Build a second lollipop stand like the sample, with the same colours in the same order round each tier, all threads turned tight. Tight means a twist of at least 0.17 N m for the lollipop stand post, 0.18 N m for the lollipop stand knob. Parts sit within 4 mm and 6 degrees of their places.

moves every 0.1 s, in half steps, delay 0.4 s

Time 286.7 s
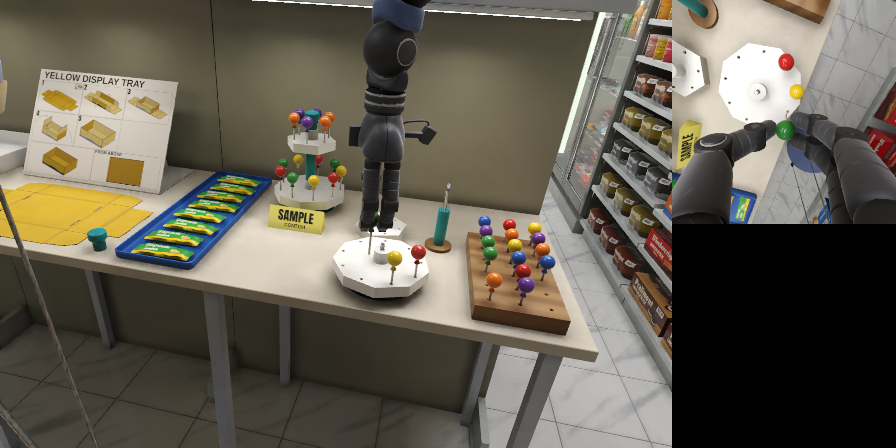C528 R519589413500600500503500400015t500479676i515517678m485518677e540394415

hold
R499500497
hold
hold
hold
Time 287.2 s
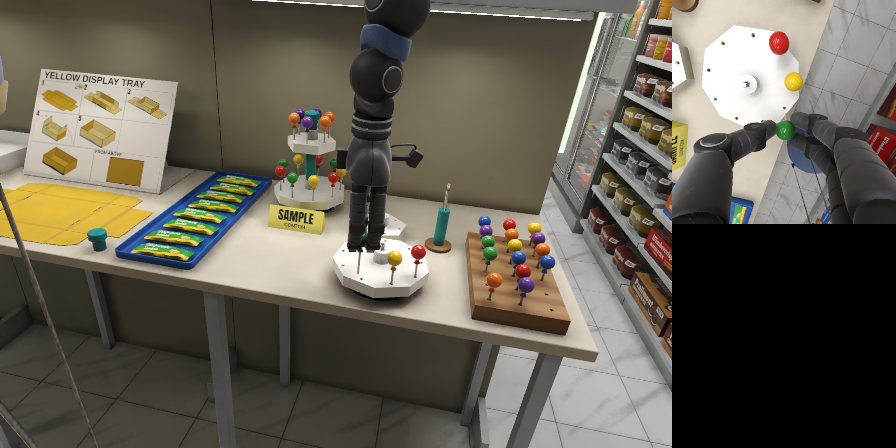C528 R517594412500600499503499400015t500479676i515517678m485518677e544400414

R500498500
R502502501
R504504499
R506504500
R504504499
R503504499
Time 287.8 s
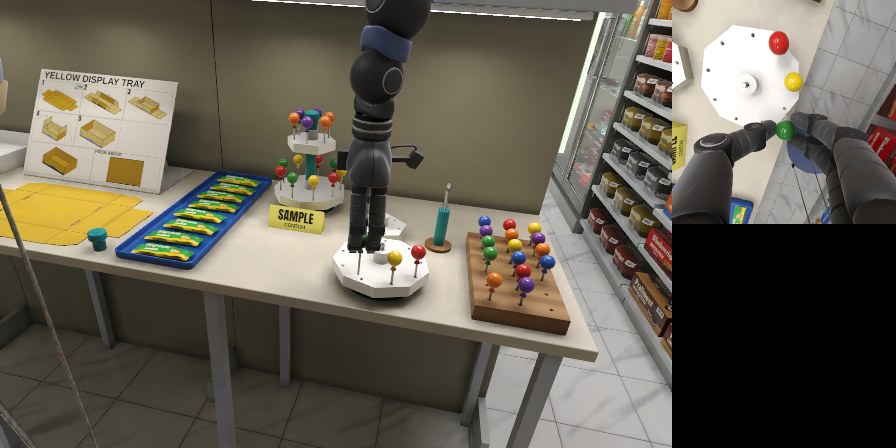C528 R517594412500600500503500400015t500479676i515517678m485518677e544401414

R501506498e503514503
R501508498
R499508497
R498506499
R499506497
